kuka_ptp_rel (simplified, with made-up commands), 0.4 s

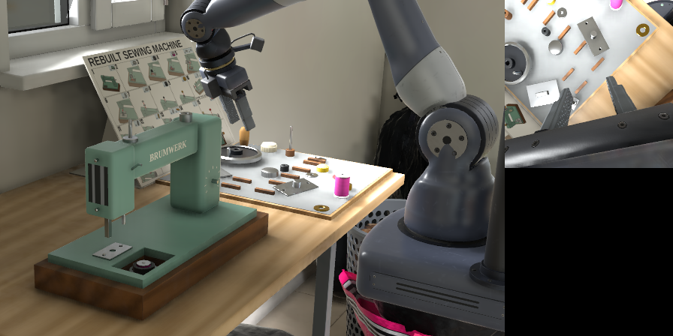R joints 2 39 75 -22 79 126, 514 -98 168, -21 -36 -91, -86 51 -1, 51. Torso joints 513. Base. Camera -222 1313 558, 43 -85 -29, -89 -46 4

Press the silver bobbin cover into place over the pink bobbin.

PTP_REL {A1 4.66, A2 15.00, A3 -18.12, A4 0.80, A5 2.57, A6 -2.73}
